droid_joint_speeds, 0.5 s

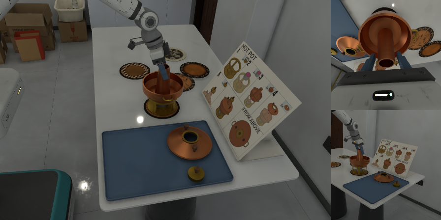R joints -11 42 85 -11 34 25, 739 105 187, 34 -4 -94, 11 99 0, 62. Torso joints 495. Camera 578 -790 771, 14 74 -65, 99 -14 6

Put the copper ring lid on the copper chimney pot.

[0.00, -0.05, -0.02, 0.02, 0.07, -0.02, 0.44, 0.000]
